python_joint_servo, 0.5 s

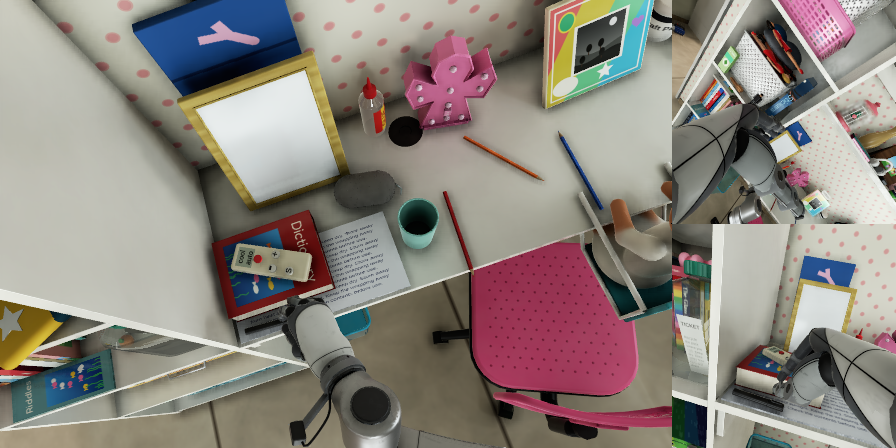R joints 13 12 -16 80 -42 -48 96, 714 -306 843, 58 3 -81, 59 -70 40, 0, tips 17 40 135, 18 61 136, 7 47 80, -11 43 72. L joints 58 35 -7 103 -100 73 -91, 587 12 1405, -17 -97 -18, -96 12 27, 104, tips 9 10 133, 25 -112 135, 7 -113 135, -11 -113 131. Torso joints 814. Camera 493 -305 1618, 27 -23 -94, -88 -46 -14
right.servo_j([0.226, 0.210, -0.284, 1.400, -0.741, -0.831, 1.674])
right.gripper.move(0.000)
right.move_thumb(0.017, 0.040, 0.135)
right.move_index(0.018, 0.061, 0.136)
right.move_middle(0.007, 0.047, 0.080)
right.move_ring(-0.011, 0.043, 0.072)
left.servo_j([1.016, 0.608, -0.123, 1.790, -1.748, 1.281, -1.589])
left.gripper.move(0.104)
left.move_thumb(0.009, 0.010, 0.133)
left.move_index(0.025, -0.112, 0.135)
left.move_middle(0.007, -0.113, 0.135)
left.move_ring(-0.011, -0.113, 0.131)
torso.move(0.814)

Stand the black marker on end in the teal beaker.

right.servo_j([0.247, 0.215, -0.285, 1.216, -0.834, -0.693, 1.824])
right.move_index(0.017, 0.061, 0.136)
